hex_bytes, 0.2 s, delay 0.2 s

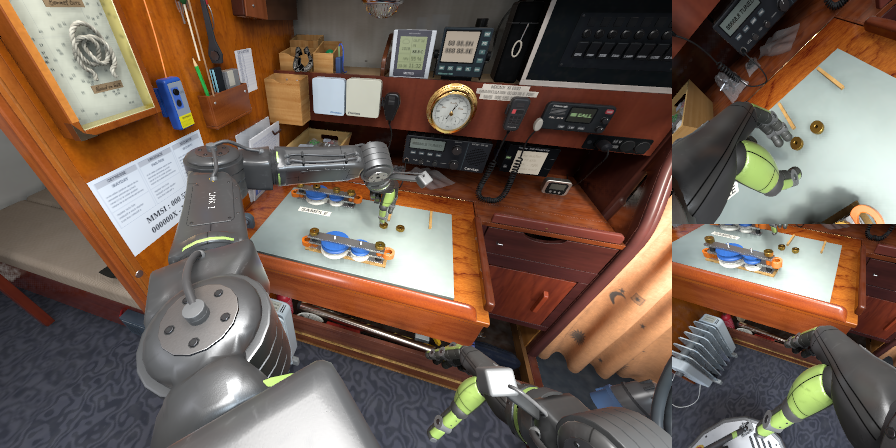R 155 464 165, -51 86 5, 29 12 95, 96, tips 15 -12 123, 21 106 124, 4 106 125, -13 107 122, -28 104 102. L 135 435 588, 0 100 0, -41 0 -91, 35, tips 15 -22 124, 23 -72 125, 6 -72 125, -10 -40 66, -21 -39 59. Base. Head 59 38. Camera 527, 0 62 78, 100 0 0

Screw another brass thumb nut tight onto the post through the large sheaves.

7FC8027FE8008008000008008008008008008008008008008008008008008008007FE7AA8F18007FD6AAA2A800800800800800800800800800800800800800800800800800800800800
